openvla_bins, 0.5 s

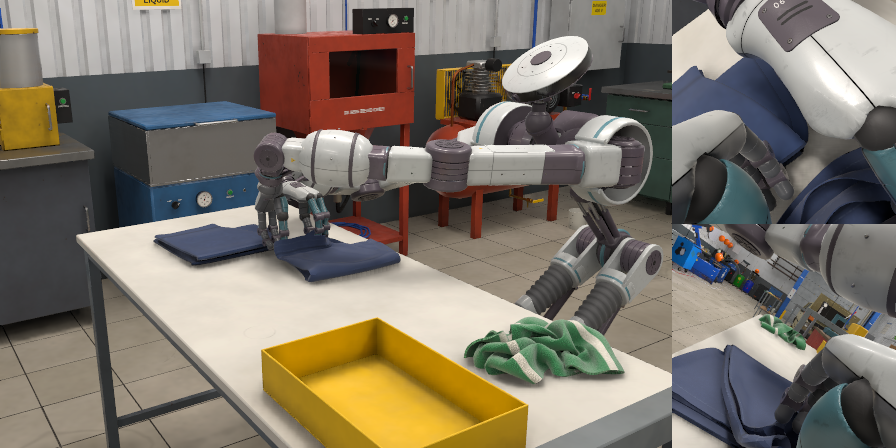R -52 25 2041, 26 96 -9, 47 -21 -86, 38, tips 21 29 153, 29 87 154, 6 87 155. L -154 44 1995, 21 98 -3, 49 -13 -86, 35, tips 22 -30 153, 30 -86 154, 6 -85 155. Base. Camera 658, -1 -96 -29

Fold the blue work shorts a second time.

122 123 137 141 126 136 80 128 128 128 128 128 128 128 128 128 122 123 137 138 126 135 76 128 128 128 128 128 128 128 128 128 128 128 128
